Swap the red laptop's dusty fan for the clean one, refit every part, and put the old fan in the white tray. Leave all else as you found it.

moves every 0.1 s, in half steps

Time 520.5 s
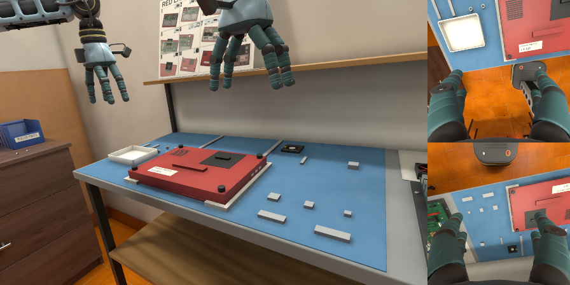C518 R515507350500600500429500571112t519434631i519566631m481566631r481434631e525451274 L429510403500600500571500429112t519566631i519434631m481434631r481566631e364466364

R500498497 L500498497
R500500497
L500500497
Re503494503 Le499496502
Re503488503 Le497492503
R501500496e506482502 Le496486505
Re507478504 Le496484505
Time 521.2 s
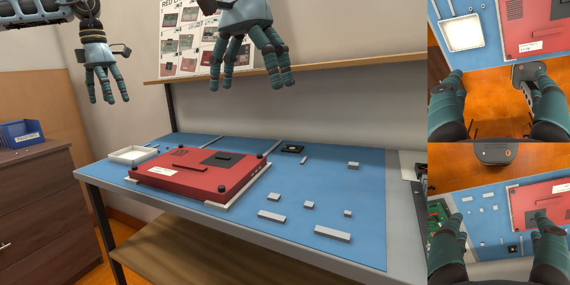C518 R515507350500600500429500571112t519434631i519566631m481566631r481434631e526450274 L429510403500600500571500429112t519566631i519434631m481434631r481566631e364465364

Re507476504 Le496482505
R500500497e508472506 Le495480506
Re508468506 Le495478506
Re508466506 Le495476506
Re508466506 Le495474506
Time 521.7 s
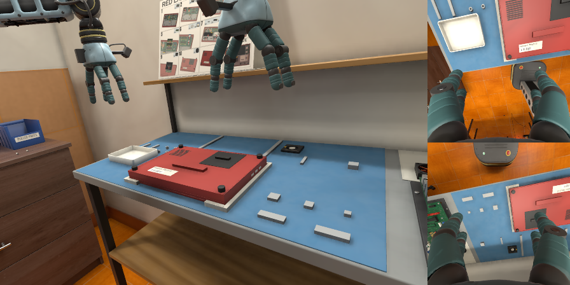C518 R515507350500600500429500571112t519434631i519566631m481566631r481434631e528444275 L429510403500600500571500429112t519566631i519434631m481434631r481566631e363461365

Re506466508 L498500496e496474505
Re506466508 Le496472505
Re505466509 Le496472505
Re505466509 Le499470504
Re505468509 Le499468504
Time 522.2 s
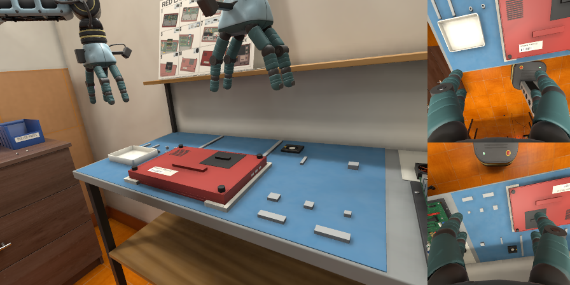C518 R515507350500600500429500571112t519434631i519566631m481566631r481434631e529436276 L429510403500600500571500429112t519566631i519434631m481434631r481566631e362455366

Re505468509 Le499466504
Re504468511 Le499464504
Re504468511 Le501464506
R500498497e503470513 L499496494e502466504
Re502474510 Le502474504
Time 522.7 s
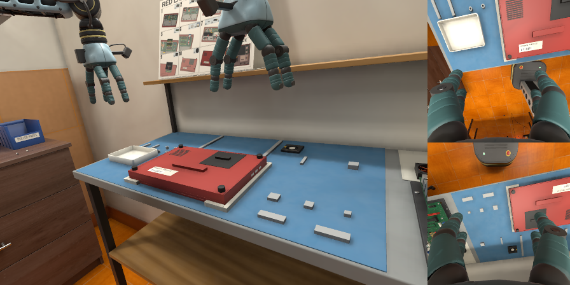C518 R515507350500600499429500571112t519434631i519566631m481566631r481434631e530429278 L429510403500600500571500429112t519566631i519434631m481434631r481566631e362448367

Re501480508 Le500480503
R500496497
Re501490506 Le500492503
hold
hold
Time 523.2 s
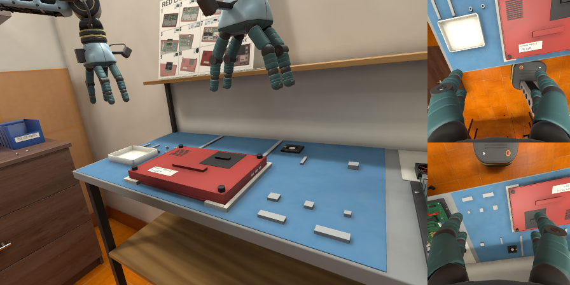C518 R515507350500600500429500571112t519434631i519566631m481566631r481434631e530426279 L429510403500600500571500429112t519566631i519434631m481434631r481566631e362444367

hold
hold
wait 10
L497498497e497524500
Le494536501
hold
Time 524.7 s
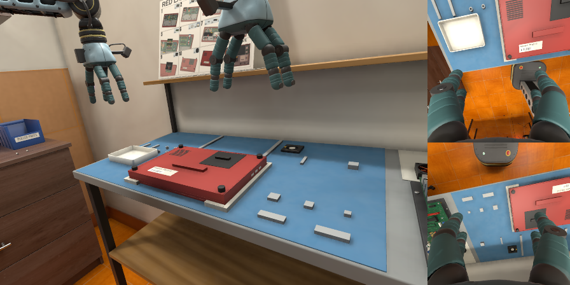C518 R515507350500600500429500571112t519434631i519566631m481566631r481434631e530426279 L429510403500600500571500429112t519566631i519434631m481434631r481566631e361446367

Le499526502
L499498494
Le500516503
hold
Le500510503
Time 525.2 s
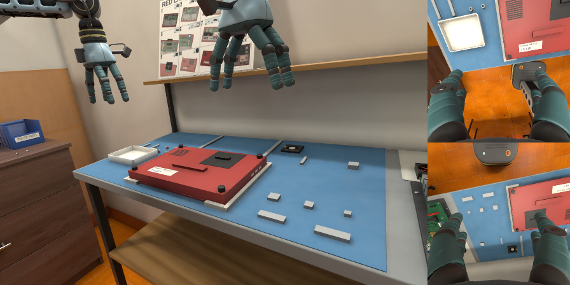C518 R515507350500600500429500571112t519434631i519566631m481566631r481434631e530426279 L429510403500600500571500429112t519566631i519434631m481434631r481566631e361449367

R502500491500496500500t500508500i500492500m500492500r500508500 L504502493500502500500t500492500i500508500m500508500r500492500
R506508477500488500500t500512500i500488500m500488500r500512500 L519510480500512500500t500488500i500512500m500512500r500488500e506528508
R513516459500476500500t500511500i500489500m500489500r500511500 L543522460500526500500t500489500i500512500m500512500r500488500e520548516
R521526440500462500500t500511499i500490499m500490499r500511499 L570536436500542500500t500489500i500511500m500511500r500489500e538560526
R529534423500450500500t500511500i500489500m500489500r500511500 L595546418501556498500t500489500i500511500m500511500r500489500e557562534
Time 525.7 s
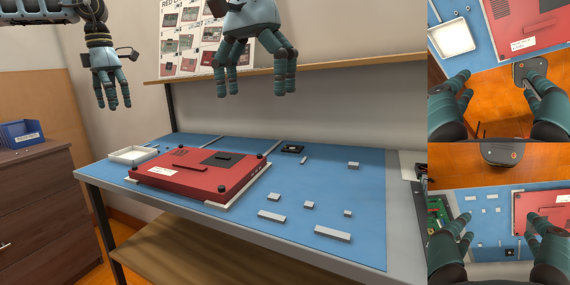C518 R517509345500600500422500562089t519448631i519553631m481553631r481447631e534425276 L434513398500600499562499422089t519552631i519447631m481447631r481553631e364455369

R535538410500440500500t500511500i500489500m500489500r500511500 L611552405503564500500t500489495i500511496m500511496r500489496e575572538
R537544398500432500500t500512500i500488500m500488500r500512500 L618556400503570500500t500489488i500511490m500511490r500489490e592580536
R537548391500428500500t500512500i500489500m500489500r500511500 L620560397500572500500t500484482i500515484m500515484r500485484e604586531
R538548389500424500500t500512500i500489500m500489500r500511500 L622562395500572500500t500486485i500515484m500515484r500485484
R538550387499424502500t500512500i500488500m500488500r500512500e555528413 L620562394498572499500t500490489i500512487m500512487r500488487
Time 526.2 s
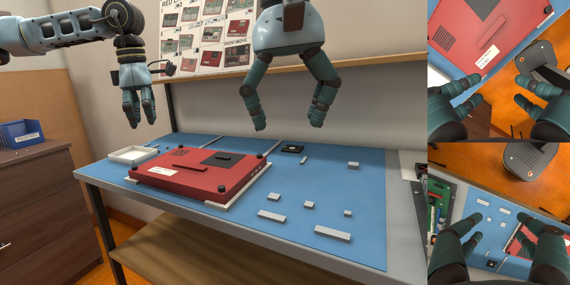C518 R525519324500600501401500515051t519468631i519535631m481535631r481465631e545426261 L461526376499600500514500401043t519528613i519469616m481469616r481531616e382471376

R538550387497422500500t500512500i500488500m500488500r500512500e560552402 L622560395500572497500t500491494i500509491m500509491r500491491
R539552385497424500500t500505500i500488500m500488500r500512500e560574389 L622560395500572497500t500497498i500508495m500508495r500492495
R541552386498424499500t500505500i500494500m500494500r500506500e549576383 L622562395501572498500t500497499i500502498m500502498r500498498
R540550388500426500500i500494500m500494500r500505500e535572381 L622562395501572498500t500498500i500503499m500503499r500497499
R537548394500430500500t500506499i500493498m500493498r500507498e521566386 L619562395501570498500t500498498i500503498m500503498r500497498
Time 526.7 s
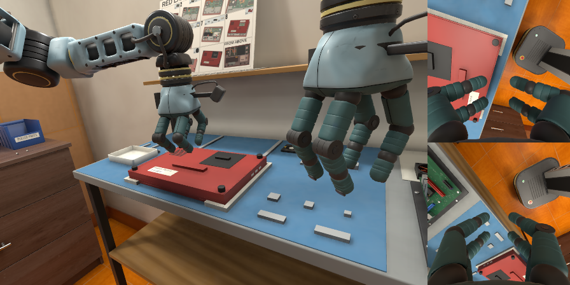C518 R534529301499600501408500462028t519479631i519523631m481523631r481477631e555438239 L486539356499600500463500407029t519522609i519477609m481477609r481523609e409485374

R533544403498434499500t500501500i500498500m500498500r500502500e510560392 L615558400500568497500t500499500i500502500m500502500r500498500
R530538413498442499500e501554408 L603554408500562497500t500498499i500503498m500503498r500497498
R523532431498452499500e497540425 L585544425500552497500t500500501i500500501m500500501r500500501
R517522447498464499500e494526444 L563532445500538497500
R508514468 L534520468500524497500
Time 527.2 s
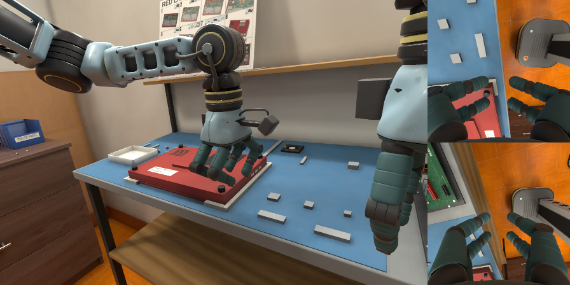C518 R540537286500600500427500432026t519479631i519521631m481521631r481479631e556448220 L504549339499600501431500427026t519521609i519479609m481479609r481521609e431489365

L514510486
R498500496500496500500
hold
hold
hold
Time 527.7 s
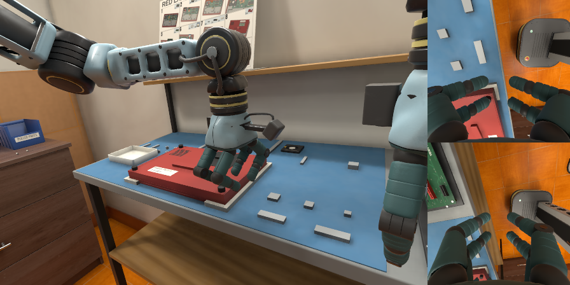C518 R540537285499600500429500429026t519479631i519521631m481521631r481479631e556449217 L506550338500600501429501430027t519521609i519478609m481478609r481521609e433490364

hold
hold
hold
R494498501 L496498502
hold
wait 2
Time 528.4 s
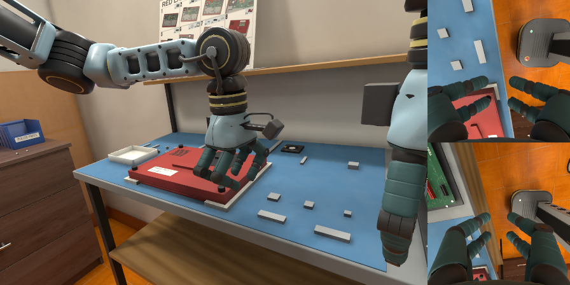C518 R540537285500600500429500429026t519479631i519521631m481521631r481479631e556449217 L506550339500600501429501430027t519521609i519478609m481478609r481521609e433490364

R497498500
B503500501
B511501505
B521502510
L501502506 B531504514
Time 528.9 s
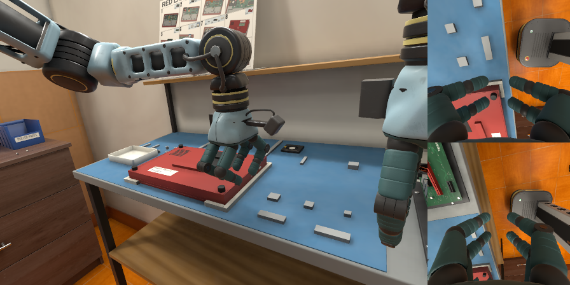C518 R543537291500600501431500428026t519479631i519521631m481521631r481479631e559449223 L508549344500600501430501428027t519521609i519478609m481478609r481521609e435490367

B539505517
L499502504 B545505520
B549505522
B551506523
B551506523
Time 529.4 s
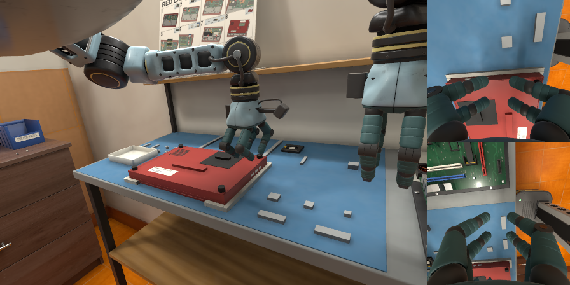C518 R555537318499600500436500423026t519479631i519521631m481521631r481479631e577449252 L516550368500600501436501424027t519521609i519478609m481478609r481521609e441490387

B550506522
B546506520
B541505518
R495496496501500498500 B533503515
B524502511
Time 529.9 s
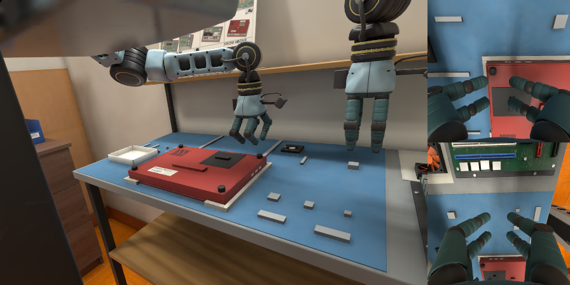C518 R564537346499600500442500419026t519479631i519521631m481521631r481479631e591449281 L522550393500600501441500419027t519521609i519478609m481478609r481521609e446490406

B514502507
R497498495
hold
hold
hold
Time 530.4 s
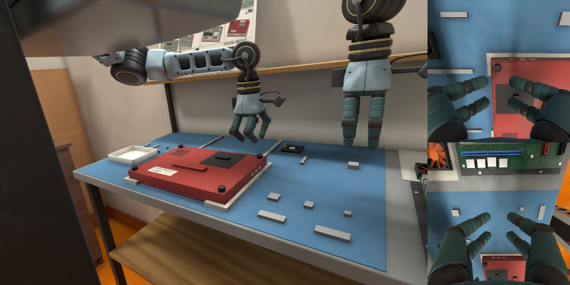C518 R565537349500600501443501418026t519479631i519521631m481521631r481479631e593449286 L522549396500600501442501418027t519521609i519478609m481478609r481521609e447490409

hold
hold
hold
hold
L496516499
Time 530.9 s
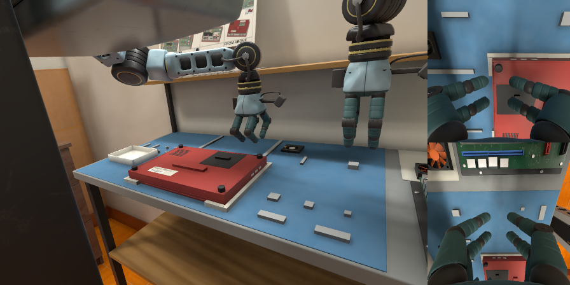C518 R566537349500600501443500418026t519479631i519521631m481521631r481479631e593449286 L522550396500600501442501418027t519521609i519478609m481478609r481521609e447490408

L497534500
L497550500498500499500
L497554500
L496548499
L496536499
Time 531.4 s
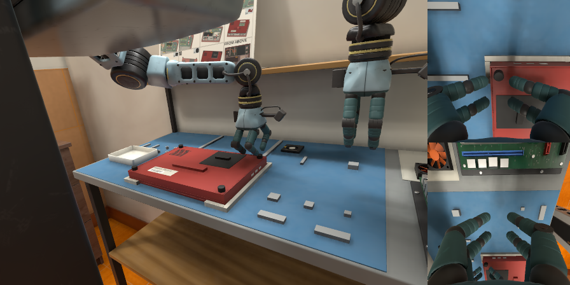C518 R566537349500600501443500418026t519479631i519521631m481521631r481479631e593449286 L522558397500600500442500418027t519521609i519478609m481478609r481521609e447492407

hold
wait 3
L498500499
hold
Lt500495500i500505500m500505500r500495500
hold
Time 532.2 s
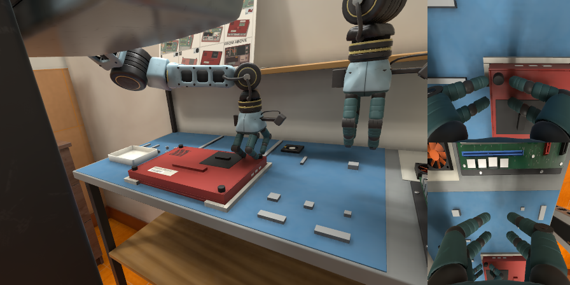C518 R566537349500600501443500418026t519479631i519521631m481521631r481479631e593449286 L522561397500600500442500418025t519520609i519479609m481479609r481521609e447493406

Lt500495500i500505500m500505500r500495500
Lt500495500i500505500m500505500r500495500
Lt500495500i500505500m500505500r500495500
Lt500495500i500505500m500505500r500495500
Lt500500499i500500499m500505500r500495500
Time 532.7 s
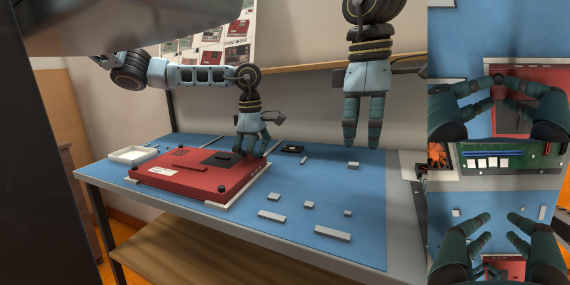C518 R566537349500600501443500418026t519479631i519521631m481521631r481479631e593449286 L522561397500600500442500418011t519513610i519486610m481487609r481513609e447493406

Lt500501499i500500499m500505499r500495499
Lm500505500r500495500
Lm500505500r500495500
Lm500501500r500499500
Lt500494496i500510493m500508493r500492493
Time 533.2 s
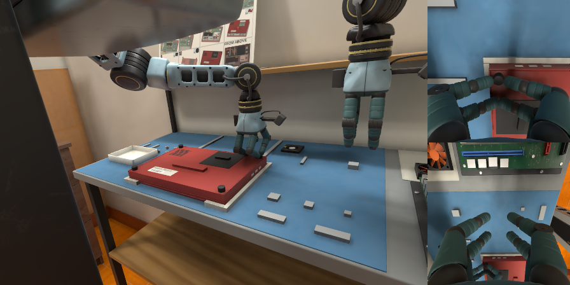C518 R566537349500600501443500418026t519479631i519521631m481521631r481479631e593449286 L522561397500600500442500418012t519514609i519485609m481493609r481507609e447493406

Lt500488491i500518485m500515485r500485485
Lt500488491i500518485m500516484r500484484
Lt500490493i500515489m500514487r500486487
hold
Li500516488m500514487r500486487
Lt500489492i500517487m500515486r500485486
hold
Lt500488491i500518485m500516485r500484485
hold
L496498499t500488490i500519484m500517484r500483484
L496496499t500488491i500518485m500516485r500484485
L496494499t500489491i500517486m500515486r500485486
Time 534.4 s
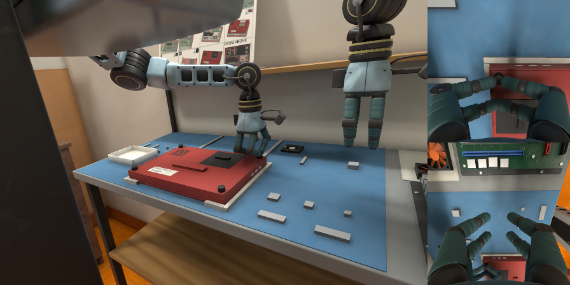C518 R566537349500600501443500418026t519479631i519521631m481521631r481479631e593449286 L522561397500600500442500418005t519511608i519489608m481495607r481505607e447493406

L496492499
Lt500489491m500515487r500485487
L496490499500500500500i500517486
hold
L498488499
hold
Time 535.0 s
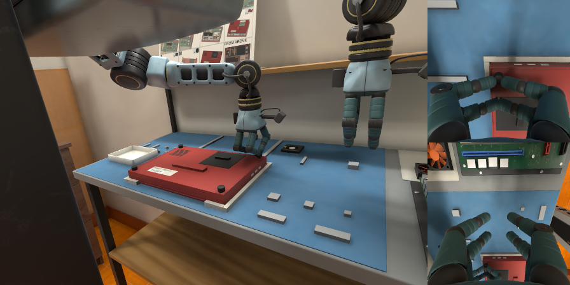C518 R566537349500600501443500418026t519479631i519521631m481521631r481479631e593449286 L522560397500600500442500418005t519510608i519489609m481495607r481505607e447493407

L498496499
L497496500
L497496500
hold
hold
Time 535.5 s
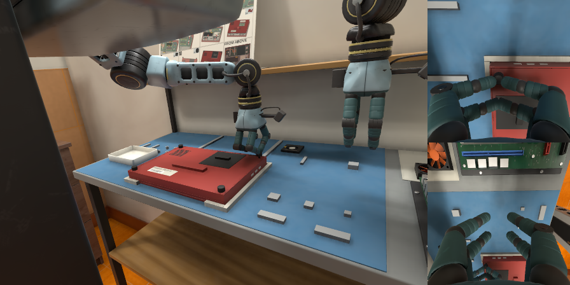C518 R566537349500600501443500418026t519479631i519521631m481521631r481479631e593449286 L522559397500600500442500418005t519510608i519489609m481495607r481505607e447492407

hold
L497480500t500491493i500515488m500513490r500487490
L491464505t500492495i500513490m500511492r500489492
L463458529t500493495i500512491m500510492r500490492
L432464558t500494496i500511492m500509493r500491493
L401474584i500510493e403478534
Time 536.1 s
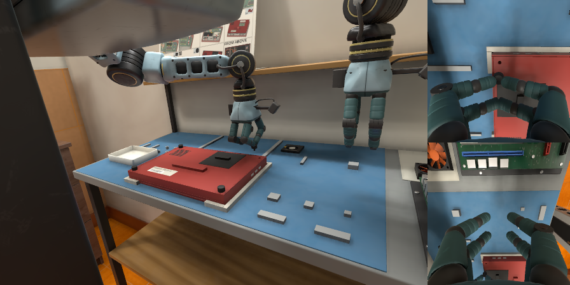C518 R566537349500600501443500418026t519479631i519521631m481521631r481479631e593449286 L520554399500600500442501418005t519510608i519489609m481495608r481505608e442490410

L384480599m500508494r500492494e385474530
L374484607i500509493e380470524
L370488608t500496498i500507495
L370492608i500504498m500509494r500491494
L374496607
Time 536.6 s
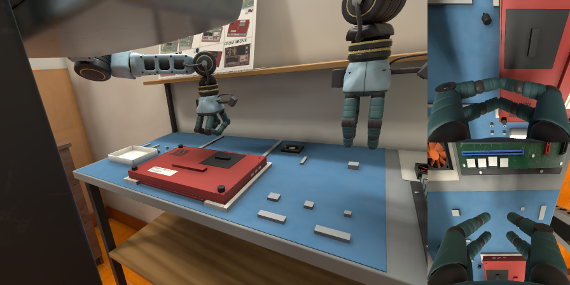C518 R565537349500600501443500418026t519479631i519521631m481521631r481479631e593449286 L494550422501600500442500418000t519507606i519495605m481495608r481505608e418483415

L408498578
Lt500497499m500509494
hold
Lt500498499i500503498m500508494r500492494
Lt500501501i500499501m500504498r500496498
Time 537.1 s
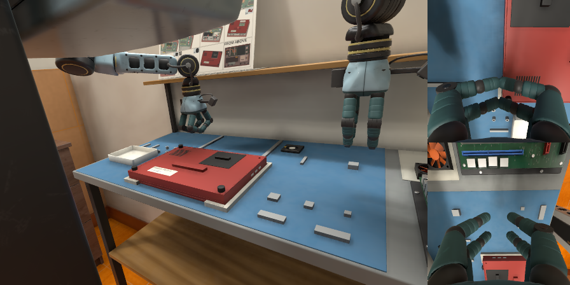C518 R565537349500600500443500418026t519479631i519521631m481521631r481479631e593449286 L482550432500600500442500418000t519506606i519495606m481495609r481505609e409480415

Lt500502502i500497502m500502499r500498499
Lt500503503i500497503m500501500r500499500
Lt500509511i500490511m500493509r500507509
Lt500527522i500472523m500471522r500529522
Lt500547521i500452522m500449521r500551521
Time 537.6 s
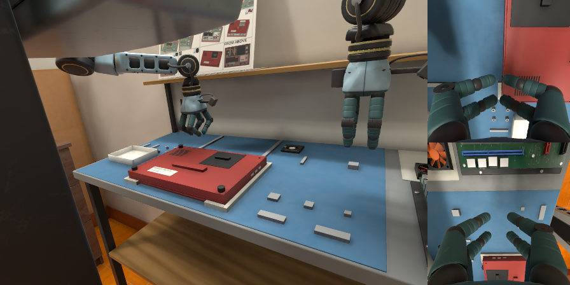C518 R565537349500600501443500418026t519479631i519521631m481521631r481479631e593449286 L482550432500600500442500418009t519513615i519488614m481491614r481509614e409480415

Lt500547511i500455514m500450513r500550513
Li500465502r500533502
Lm500483498r500517498
Lt500505499i500491498m500491498r500509498
hold
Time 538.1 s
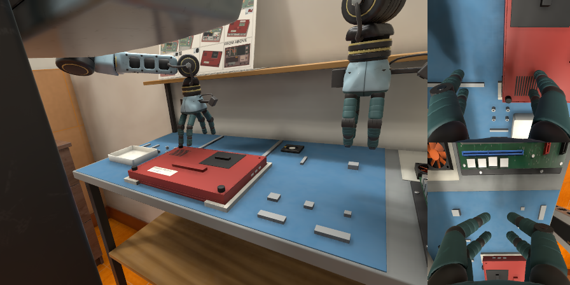C518 R565537349500600501443500418026t519479631i519521631m481521631r481479631e593449286 L482550432500600500442500418112t519565631i519436631m481437632r481562632e409480415

L500498497500498500500t500492500i500508500m500506499r500493499
L507496495500492500500t500488500i500512500m500512500r500489500
L512492492500484500500t500489500i500512500r500489500
L516490490500478500500t500490499i500511499m500510499r500489499
L520490488500472500500t500489500i500511500m500510500r500489500
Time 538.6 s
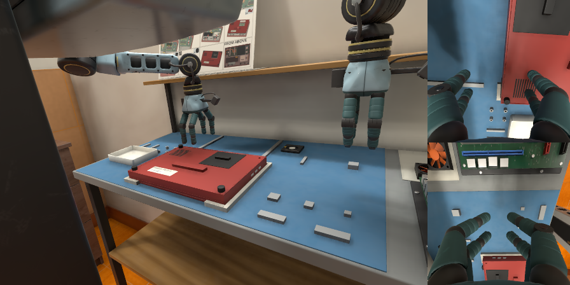C518 R565537349500600500443500418026t519479631i519521631m481521631r481479631e593449286 L484549431500600500448500414089t519553631i519448631m481447632r481553631e410480415

L531492481500460500500t500489500i500511500m500510500r500489500
L543492476500446500500t500488500i500512500m500511500r500488500
L551492472500438500500t500489500i500511500m500511500r500489500
L557494469501432498500t500489500i500512500m500511500r500489500
L558496467501430498500t500488500i500512500m500511500r500489500
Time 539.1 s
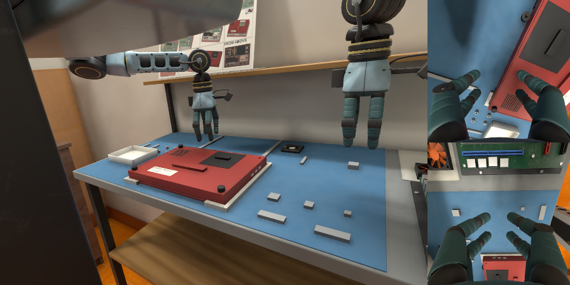C518 R565537349500600500443500418026t519479631i519521631m481521631r481479631e593449286 L492548426500600500482500402055t519535631i519464631m481462632r481537631e417483415

L558496467501428498500t500488500i500512500m500511500r500488500
L557498464500428500500t500489500i500512500m500512500r500488500
L559498466500426500500t500494500i500506500m500512500r500494500
L559500466500426500500t500496500i500506500m500506500r500494500
L559502468501426498500t500498499i500503499m500503499r500496499
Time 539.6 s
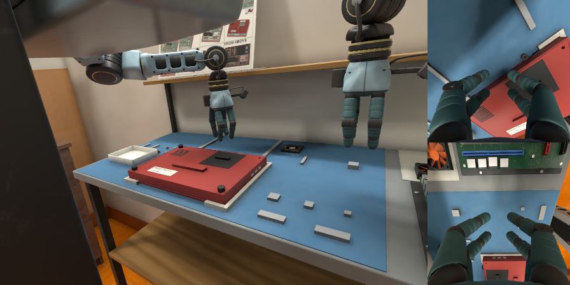C518 R565537349500600500443500418026t519479631i519521631m481521631r481479631e593449286 L505548420500600500533500406027t519521631i519478631m481478632r481524632e428488413

L558504467501426498500t500499500i500502500m500502500
L555504467501430498500i500501500r500498500
L547508471500440500500m500502500r500499500
L539514478500450500500
L532518480500458500500
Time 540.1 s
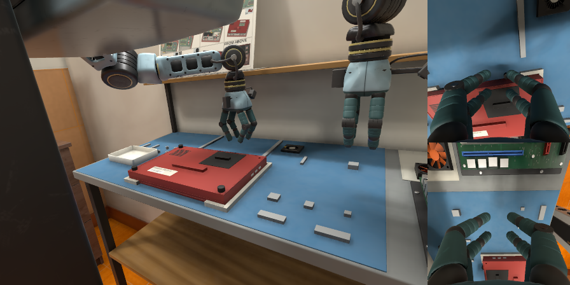C518 R566537349500600501443500418026t519479631i519521631m481521631r481479631e593449286 L516549414500600500572500431024t519520631i519480631m481480631r481520631e439492410

L527520483501466498500
L517522488501478498500
L508524494
L501526498
L497526500
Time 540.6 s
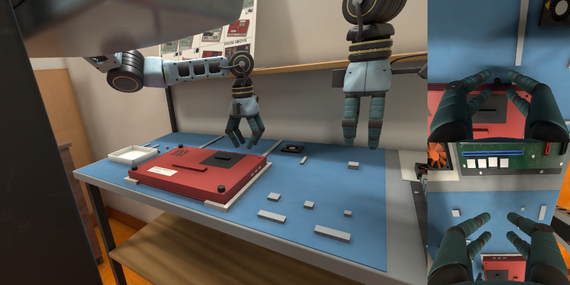C518 R566537349500600501443500418026t519479631i519521631m481521631r481479631e593449286 L520554412500600500582500442024t519520631i519480631m481480631r481520631e443494407

hold
hold
hold
hold
L496512499e502508491
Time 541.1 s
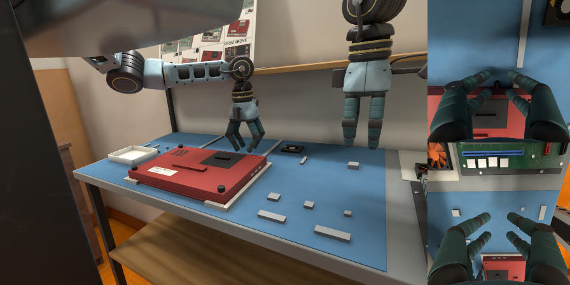C518 R566537349500600501443500418026t519479631i519521631m481521631r481479631e593449286 L519556412500600500582500442024t519520631i519480631m481480631r481520631e443494406

L494524501e502512488
L494534501
L496536502
L497530500
L496522499
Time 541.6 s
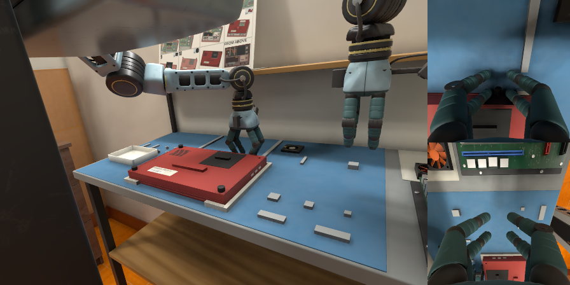C518 R566537349500600501443500418026t519479631i519521631m481521631r481479631e593449286 L519563412500600500582500442024t519520631i519480631m481480631r481520631e443497404

L497512497
hold
hold
L497500500
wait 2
Lt500494500i500505500m500506500r500495500
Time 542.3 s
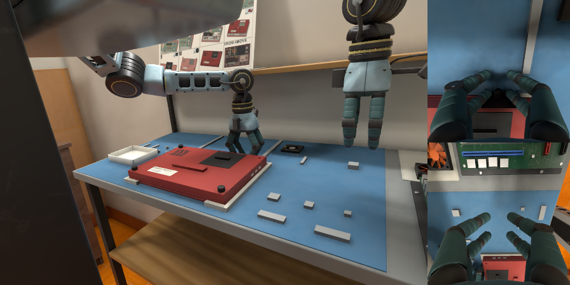C518 R566537349500600501443500418026t519479631i519521631m481521631r481479631e593449286 L519564412500600500582500442024t519520631i519480631m481480631r481520631e443497404

hold
Lt500494500i500505500m500506500r500495500
Lt500494500i500505500m500506500r500495500
Lt500494500i500505500m500506500r500495500
Lt500494500i500505500m500501500r500500499
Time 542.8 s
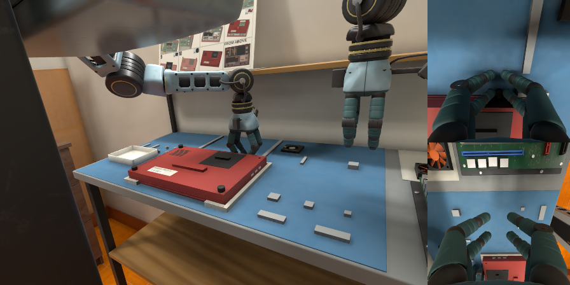C518 R566537349500600501443500418026t519479631i519521631m481521631r481479631e593449286 L519564412500600500582500442006t519510631i519488631m481487632r481515632e443497404

L498500499t500494500i500505500m500500499r500500499
Lt500495500i500505500
Li500505500
Lt500498499i500503499m500504499r500497499
Lt500493496i500510495m500512496r500490496
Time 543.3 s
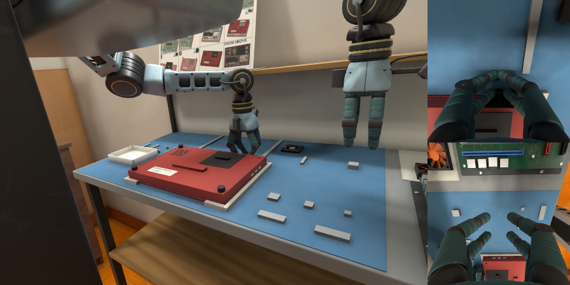C518 R566537349500600501443500418026t519479631i519521631m481521631r481479631e593449286 L519564412500600500582500442000t519505631i519492632m481487631r481516631e443497404

Lt500489494i500517491m500519492r500483493
Lt500488493i500518490m500520491r500481492
Li500518490
hold
hold
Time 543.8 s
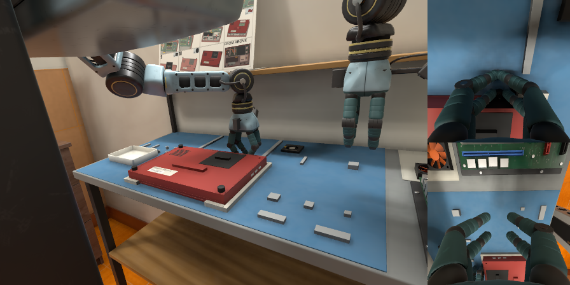C518 R566537349500600501443500418026t519479631i519521631m481521631r481479631e593449286 L519564412500600500582500442000t519504630i519493631m481489631r481514630e443497404

hold
L498498496
Lt500495498i500509496m500510496r500490497
Lt500499499i500502498m500504498r500496499
Lr500496499
Lt500499499i500502498
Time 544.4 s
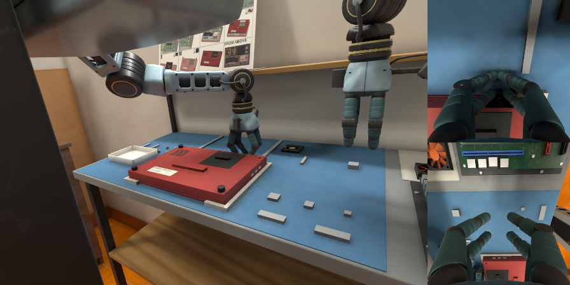C518 R566537349500600501443500418026t519479631i519521631m481521631r481479631e593449286 L519564412500600500582500442000t519505630i519492630m481488631r481515631e443497404

Lm500505498
Li500503499
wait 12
L497496500
L497492500
L497486500
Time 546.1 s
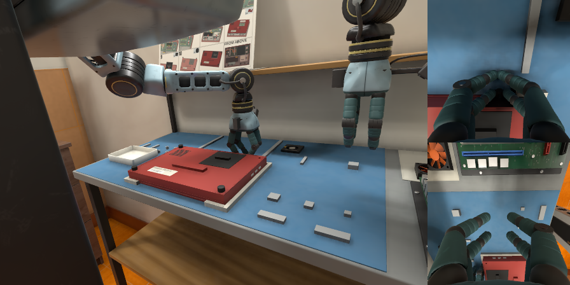C518 R566537349500600501443500418026t519479631i519521631m481521631r481479631e593449286 L519563412500600500582500442000t519505630i519492630m481488631r481515631e443497404

L498480499i500504499
L500474500t500498500
L499468502
L499464502
L499460502
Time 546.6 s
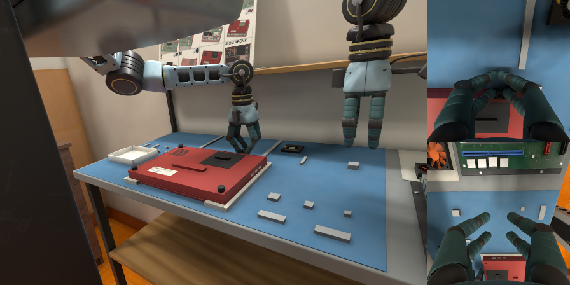C518 R566537349500600501443500418026t519479631i519521631m481521631r481479631e593449286 L519558412500600500582500442000t519505631i519492631m481488631r481515631e443496405

L500462500t500498499
L500468500
L498480499
hold
hold
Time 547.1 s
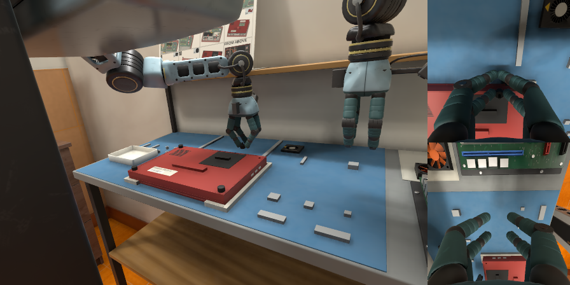C518 R566537349500600501443500418026t519479631i519521631m481521631r481479631e593449286 L519553412500600500582500442000t519505631i519492631m481488631r481515631e443494407

hold
hold
L493482499
L487466500501500498500
L469460500505508484500
L448466501514516467500
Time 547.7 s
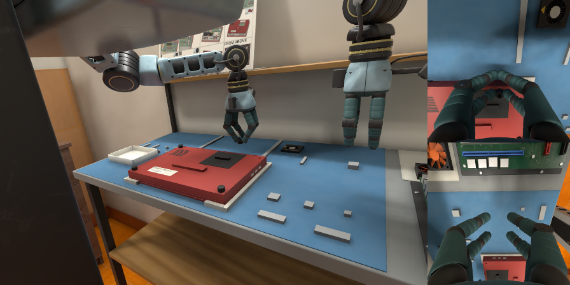C518 R566537349500600501443500418026t519479631i519521631m481521631r481479631e593449286 L517548413505600502581497441000t519505631i519492631m481488631r481515631e440493408

L425476501519526454500
L409484498523530446500
L402490497525532443500
L400494496530532444500
L401496494533530444500
